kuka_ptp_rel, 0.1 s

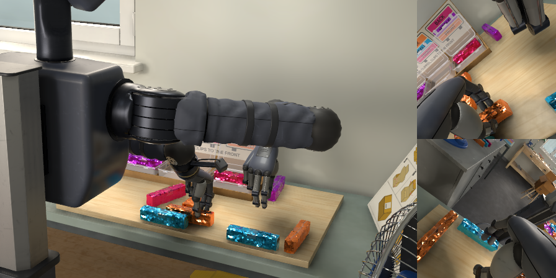R joints 80 61 -91 97 106 -111 -142, 399 -356 114, 0 0 -100, -100 0 0, 44, tips 15 17 124, 24 76 125, 6 76 125, -10 40 66, -21 40 59. L joints 61 -15 -94 93 26 -104 101, 372 -195 59, 0 0 -100, -100 2 0, 22, tips 15 -28 124, 23 -65 126, 6 -65 125, -9 -40 62, -20 -39 55. Torso joints 693. Base. Camera -897 -731 701, 88 36 -31, 39 -92 4

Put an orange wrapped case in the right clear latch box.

R: PTP_REL {A1 -0.81, A2 1.98, A3 0.07, A4 3.37, A5 -0.08, A6 0.92, A7 1.26}
R: GRIP(43.4)
L: PTP_REL {A1 0.83, A2 0.31, A3 1.17, A4 0.90, A5 0.49, A6 -0.87, A7 -0.57}
L: GRIP(7.4)
